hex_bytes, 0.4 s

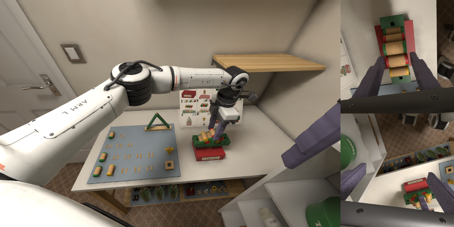R 271 185 71, 0 100 0, -94 0 35, 128. L 198 407 337, 0 100 0, 7 0 -100, 54. Base. Head 20 41. Camera 569, 0 65 76, 100 0 0

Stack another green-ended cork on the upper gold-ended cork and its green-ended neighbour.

8008008008008008000007738026DB80080080093E800800800800800
